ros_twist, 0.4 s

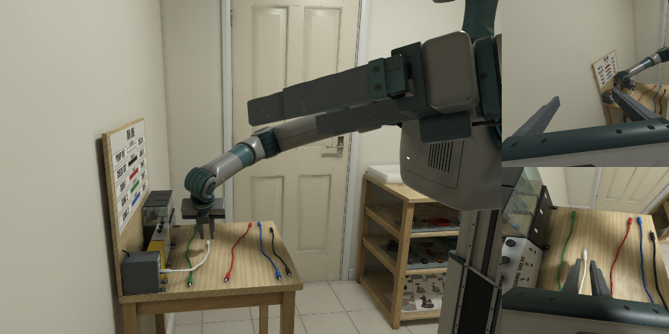R 623 -364 910, -5 -53 -85, -100 9 0, 22. L 513 299 1349, 69 -68 -23, -72 -68 -16, 128. Base. Camera 613 656 1380, -13 -96 -23, -99 13 0

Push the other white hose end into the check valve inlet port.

right_twist: {linear: {x: -0.008, y: -0.074, z: -0.082}, angular: {x: -0.01, y: 0.01, z: 0.34}}
right_gripper: {position: 0.022}
left_twist: {linear: {x: 0.000, y: 0.000, z: 0.000}, angular: {x: 0.00, y: 0.00, z: 0.00}}
left_gripper: {position: 0.128}
cmd_vel: {linear: {x: 0.000, y: 0.000}, angular: {z: 0.000}}
